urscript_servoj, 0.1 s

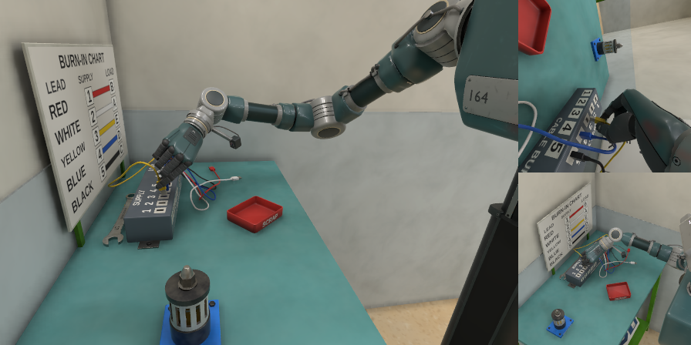R joints 26 45 -18 85 92 -58 -106, 618 -248 916, 67 9 -73, -4 100 9, 0, tips 18 39 124, 17 56 125, 6 45 63, -10 43 56, -22 42 51. Torso joints 739. Base. Camera 516 368 1194, -17 -91 -39, -98 17 4
servoj([0.4456, 0.7852, -0.3139, 1.4793, 1.5993, -1.0195, -1.8521])
rq_move(255)
set_thumb([0.018, 0.039, 0.124])
set_index([0.017, 0.056, 0.125])
set_middle([0.006, 0.045, 0.063])
set_ring([-0.010, 0.043, 0.056])
set_little([-0.022, 0.042, 0.051])
set_torso([0.739])
set_base([0.000, 0.000, 0.0000])

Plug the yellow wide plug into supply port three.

servoj([0.3512, 0.7846, -0.2543, 1.5303, 1.6167, -0.9344, -2.0003])
set_thumb([0.021, 0.065, 0.112])
set_index([0.021, 0.031, 0.112])
set_middle([0.006, 0.044, 0.063])
set_ring([-0.011, 0.042, 0.056])
set_little([-0.022, 0.041, 0.051])
set_base([0.000, 0.000, 0.0002])
